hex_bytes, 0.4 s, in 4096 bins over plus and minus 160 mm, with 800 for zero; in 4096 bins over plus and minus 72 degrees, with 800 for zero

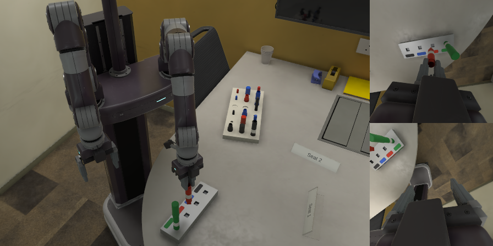R -283 866 776, 0 100 0, -84 0 -54, 94. L -4 971 801, 1 100 0, -82 0 -57, 18. Base. Camera 1184, -1 65 76, 100 1 0

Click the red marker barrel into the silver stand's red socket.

8008008008008008000007E68199207EB7F6989FFF800800800
